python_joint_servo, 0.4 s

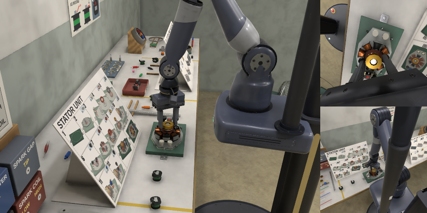R joints -11 43 121 1 16 61, 345 59 876, 0 0 -100, 78 63 0, 50. Torso joints 587. Base. Camera 148 1086 1483, 19 -87 -46, -97 -22 2
arm.servo_j([-0.198, 0.742, 2.113, 0.018, 0.287, 1.068])
arm.gripper.move(0.050)
torso.move(0.587)
base.move(0.000, 0.000, 0.000)

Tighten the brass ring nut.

arm.servo_j([-0.196, 0.742, 2.117, 0.016, 0.279, 0.111])
